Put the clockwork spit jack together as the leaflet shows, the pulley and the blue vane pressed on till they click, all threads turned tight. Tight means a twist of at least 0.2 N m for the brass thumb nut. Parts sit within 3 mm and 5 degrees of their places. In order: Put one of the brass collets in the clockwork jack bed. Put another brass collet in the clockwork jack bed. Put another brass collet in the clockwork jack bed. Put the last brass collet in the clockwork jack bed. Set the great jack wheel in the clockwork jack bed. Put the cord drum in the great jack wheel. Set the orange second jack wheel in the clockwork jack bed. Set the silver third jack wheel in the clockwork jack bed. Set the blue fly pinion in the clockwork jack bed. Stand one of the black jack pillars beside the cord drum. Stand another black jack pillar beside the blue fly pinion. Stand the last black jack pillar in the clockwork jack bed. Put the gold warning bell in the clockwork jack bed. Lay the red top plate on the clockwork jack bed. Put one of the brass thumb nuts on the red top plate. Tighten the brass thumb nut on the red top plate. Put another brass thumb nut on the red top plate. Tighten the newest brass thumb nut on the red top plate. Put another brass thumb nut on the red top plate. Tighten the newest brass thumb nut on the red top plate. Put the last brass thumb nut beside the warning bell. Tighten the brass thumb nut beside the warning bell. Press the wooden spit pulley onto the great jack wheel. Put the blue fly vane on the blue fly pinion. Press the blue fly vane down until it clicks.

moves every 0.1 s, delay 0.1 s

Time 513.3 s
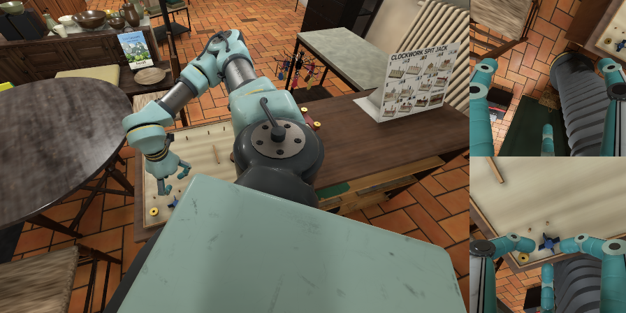C553 R447638327500600501584500446037t500473633i523513632m477513632e498557374 L385569258500600500534500594142t500582647i571459647m429459647e392517188 E429553

R463519458500472500500
R469519465500476500500
R479522476500480500500
R488524485500484501500e477511486
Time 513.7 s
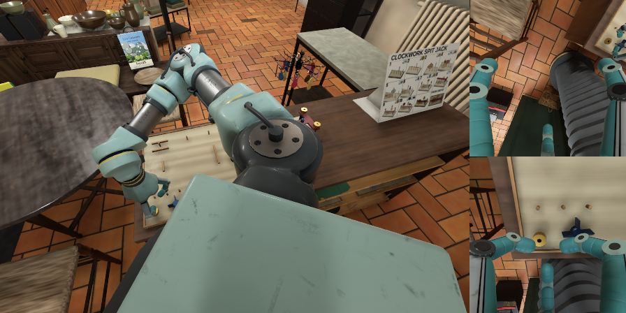C553 R434645314501600500597499477037t500473633i523513632m477513632e476562367 L385569258500600500534500594142t500582647i571459647m429459647e392517188 E429553

R495518493500489501500
R498508497
hold
hold
